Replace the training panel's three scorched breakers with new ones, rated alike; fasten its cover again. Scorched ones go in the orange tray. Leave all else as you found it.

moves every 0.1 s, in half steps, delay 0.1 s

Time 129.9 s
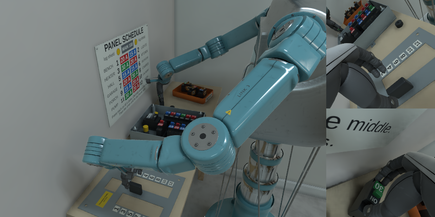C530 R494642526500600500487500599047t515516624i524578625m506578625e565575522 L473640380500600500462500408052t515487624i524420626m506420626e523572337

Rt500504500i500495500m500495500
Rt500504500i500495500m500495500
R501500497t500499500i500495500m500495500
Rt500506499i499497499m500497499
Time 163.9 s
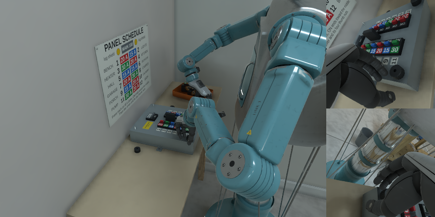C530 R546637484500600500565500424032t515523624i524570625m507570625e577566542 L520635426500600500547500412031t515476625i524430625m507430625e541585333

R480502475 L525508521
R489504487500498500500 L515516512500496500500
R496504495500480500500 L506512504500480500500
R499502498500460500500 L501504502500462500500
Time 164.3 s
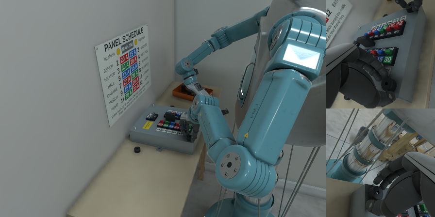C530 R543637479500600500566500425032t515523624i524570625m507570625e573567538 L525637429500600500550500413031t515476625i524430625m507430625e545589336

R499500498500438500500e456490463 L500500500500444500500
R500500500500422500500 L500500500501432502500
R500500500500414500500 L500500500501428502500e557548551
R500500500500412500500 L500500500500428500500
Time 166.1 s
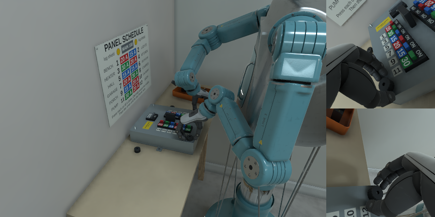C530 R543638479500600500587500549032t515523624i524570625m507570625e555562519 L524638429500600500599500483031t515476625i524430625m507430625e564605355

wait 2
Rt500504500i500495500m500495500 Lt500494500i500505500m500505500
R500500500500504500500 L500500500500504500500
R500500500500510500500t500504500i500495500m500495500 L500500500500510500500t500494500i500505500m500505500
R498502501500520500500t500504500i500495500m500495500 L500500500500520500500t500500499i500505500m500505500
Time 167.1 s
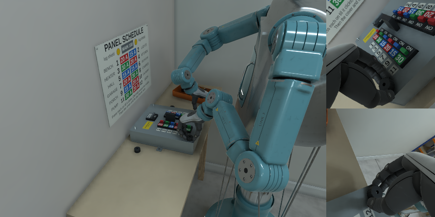C530 R543638479500600500600500504021t515528624i524565626m507564626e561566525 L524638430500600499579500438021t515474624i524437626m507437625e551595340

R501500502500602500500t502518494i499490497m499491496 L502500499501614497500t501480495i498508497m499508497
R499500503500602500500t503517495 L502500499501612497500m499509496
R501500502498598501500t503518494i498491497e565506561 L500498500501606497500i498510497
R501500502498596501500t504517495i498490497m500492497 L498498501501604497500
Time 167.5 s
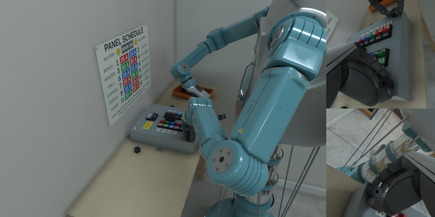C530 R542638479500600501576500435017t514530624i524563625m506562625e572567538 L525638429499600499508499400017t516470624i524437625m505437625e531579335

R503500501500598500500 L498500501500606500500i499510497
R503500501500600500500 L498500501500610500500
R503500501501602502500e575492547 L500498500499612498500
R503500501501602502500 L501498502499612498500
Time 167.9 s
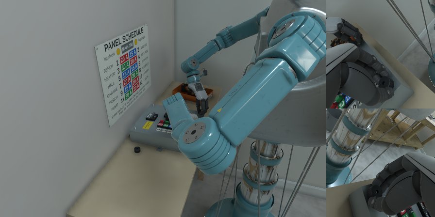C530 R542638479501600501513501401017t514530624i524563625m506562625e588567548 L524638429499600500436500423017t516469624i524437625m505437625e519574347

R504500499498600501500e582522521 L501498502500612500500
R503500497498598501500e597558498 L500498500500610500500
R504500499499600503500e597572479 L500498500500600500500t499484495
R503500497501602502500 L502498499500586500500t498486496i498509497m501508497
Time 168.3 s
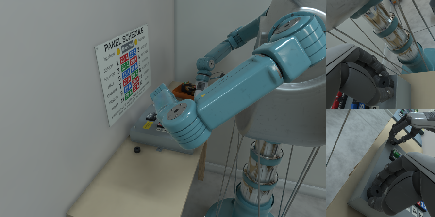C530 R542638479501600500443501418017t514530624i524563625m506562625e606576549 L524638430500600500400500493017t517469624i524437625m505438625e513573367

R501500497501594502500 L500498500498558501500t497484495i498510497
R500500500501582502500 Lm501508497
R500500500501554502500t508517495 L499500498500506500500t495483495
R500500500501524502500
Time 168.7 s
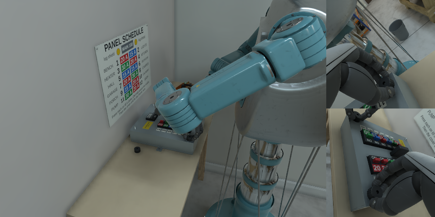C530 R543638479501600499405500467017t511530624i524562625m507563625e615587541 L525638430500600500404500527017t518470624i524437625m506438625e512573373

hold
Rt510517495
R500500500502502499500 Lt494484495
R500500500502512499500t511518494
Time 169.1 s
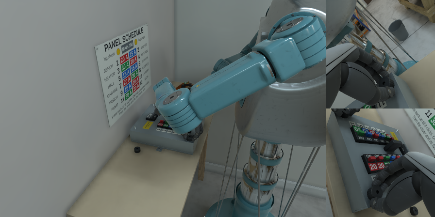C530 R543638479500600500404500472017t511530624i524562625m507563625e616588540 L525638430500600500404500527017t518470624i524437625m506438625e512573373

R500500500500528500500
R499500498500556500500 Lt493484494
R499500498500584500500t512518494
R499500498500592500500
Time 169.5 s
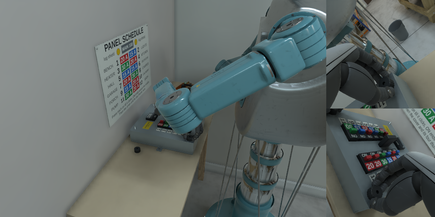C530 R543638479500600500400500501017t510530624i524561625m507563625e618596530 L525638430500600500404500527017t518470624i524437625m506437625e512573373

R500500500502586499500t514519494m499490496
R499500503502558499500e491530435
hold
hold
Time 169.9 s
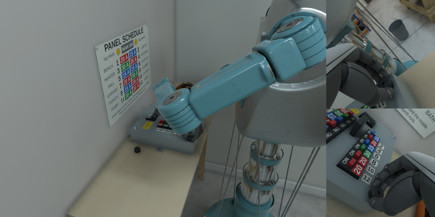C530 R543638478500600499413500549017t512530623i525560625m507564626e617603516 L525638429500600500404500527017t517470624i524438625m506437625e512573373

R500498504502502499500t511516495i498495498 L500498500t494485495i499508497
Rt505507498i499498499m500495498 L500496500t497493498i500503499m500504499
R500496504t500499500i500501500m500501500 Lt500501500i500499500m500499500
R500494504 L500494500i500499500
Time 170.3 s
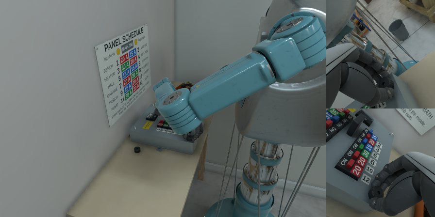C530 R542638478500600500413501549018t511530623i525560625m507565626e617603516 L525638429500600500404500527018t517471624i524437625m506437625e512573373

R500478504t501499500i500502500m500501500 L500480500t500501500i500498500m500498500
R498464505500498500500t501499500i499502500m500502500 L501466502t500502500i500498500
R488460515500488500500t500497500i500503500m500504500 L501460502t500504500i500496500m500497500
R476468526500476500500t501493500i500509500m500507499 L500466500500496500500t499506500i500493500m500493500
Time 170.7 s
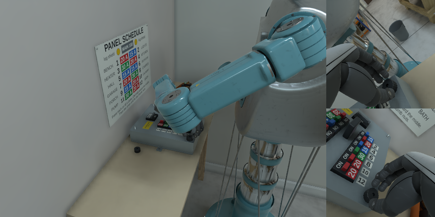C530 R542633480500600500413500549022t512528624i525563625m507567626e615603517 L525633430500600500404500527023t517473624i524435625m506435626e510570372

R466480536500470500500t502495500i499508500 L500480500500480500500
R462492542502466499500t503497501m500503500 L500492500500460500500t499503500i500496500
R461498544502464499500 L500500500500430500500
R461500544501464502500 L500502500500408500500t499501500
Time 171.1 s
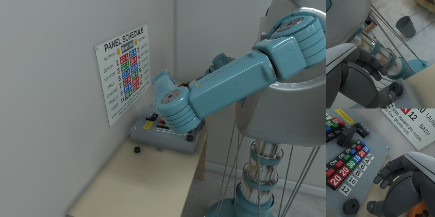C530 R535629488501600501404500528035t514522624i524571625m507573625e612597529 L525629430500600500400500506035t516478624i524428625m507428626e511571365

R461500544501466502500 L499502498500396500500e526502409
R461500544500466500500 L500500500500394500500
R461500544500464500500 L500500500502394499500
R462500546501464502500t500499500 L500500500502394499500
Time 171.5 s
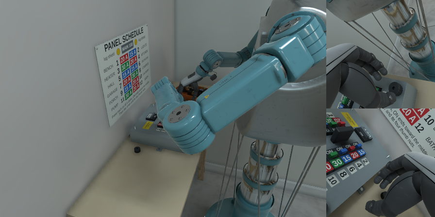C530 R526629497500600502400500502035t515522625i524572625m507572625e610588539 L525629430500600499423499436035t515478624i524428625m506428626e518571346

R463500544501466502500 L500500500502396499500
R463500544500468500500 L502500499500398500500
R462500542500466500500 L502500499500400500500
R463500544501466502500 L501500502502400499500
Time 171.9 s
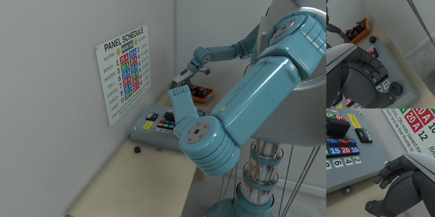C530 R518629507499600502403500477036t515521625i524572625m507572625e606581545 L525629429500600499489499401036t515479624i524428625m506428626e527573334

R463504544503466501500 L500500500503408501500
R465512543502466499500 L498498501501418502500
R471534532500474500500 L487498500500442500500
R484562519501486502500 L477500500500468500500
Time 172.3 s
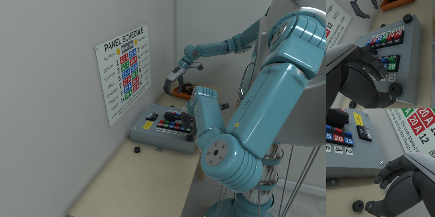C530 R510631516498600503411500454036t515521625i524572625m507572625e600577547 L525629430500600500549500413036t515479624i524428625m506428626e537583335

R494564507501494502500 L460502502500478500500
R500550500 L446502503500476500500
R500528500 L432502502500470500500
L426500502500466500500
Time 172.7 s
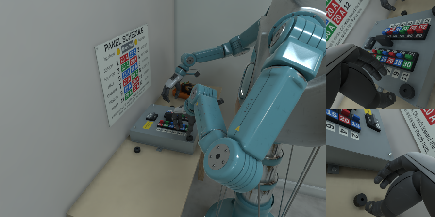C530 R509643517497600503413499450036t515521625i524572625m507572625e599580544 L515629430500600501565500424036t515479624i524428625m506428626e536585338

L420500504500464500500
L419500505503464501500
L420500502503464501500
L422500501501464502500e481506535
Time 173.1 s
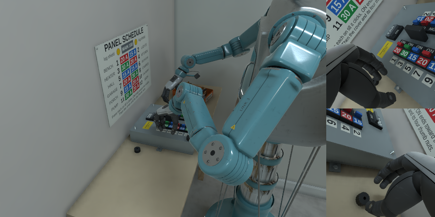C530 R509643517497600503413499450036t515521625i524572625m507572625e599580544 L498629431500600502583501444036t515479624i524428625m506428626e533587345

L420498504501464502500
L420500504501464502500
L420502502503464501500
L424508503503466501500
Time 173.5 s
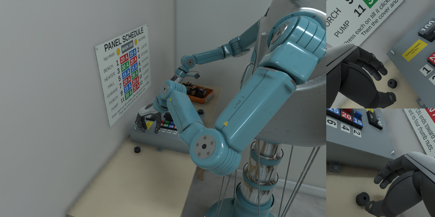C530 R509643517497600503413499450036t515521625i524572625m507572625e599580544 L481629431500600503595501468036t515479624i524428625m506428626e529589354

L441532503501474502500
L467562502500484500500
L487566500
L497552499
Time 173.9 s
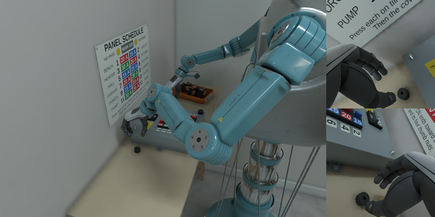C530 R509643517497600503413499450036t515521625i524572625m507572625e599580544 L470638432500600503599501484036t515479624i524428625m506428626e530591361

L500530500
hold
hold
hold
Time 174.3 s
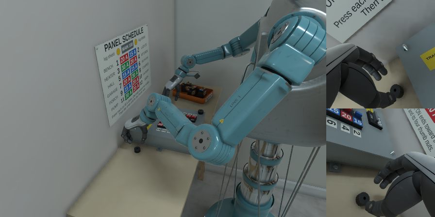C530 R509643517497600503413499450036t515521625i524572625m507572625e599580544 L470643432499600503599501484036t515479624i524428625m506428626e531592362

R500516500t500501500 L499516498
R501530502 L499530498e503502503
R503538501 L500538500e504504505
R503536501 L498536501e505506507
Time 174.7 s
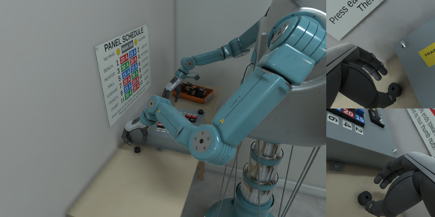C530 R509647517497600503413499450035t515522625i524572625m507572625e598582542 L470647431499600503599501484036t515479624i524428625m506428626e531592362

R501532502 L500532500e507506508
R500524500 L500524500e505504507
R500514500 L500514500e503502503
Le500502500
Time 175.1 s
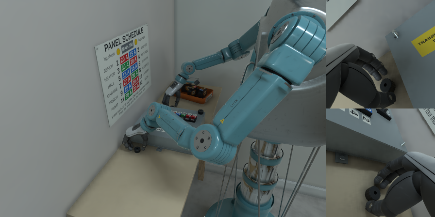C530 R509653518497600503413499450035t515522625i524572625m507572625e598584540 L470653432499600503599501484036t515479624i524428625m506428626e532593364

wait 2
R500500500
hold
Rt500506500i500496501m500495500 Lt500495500i500505500m500506500
hold
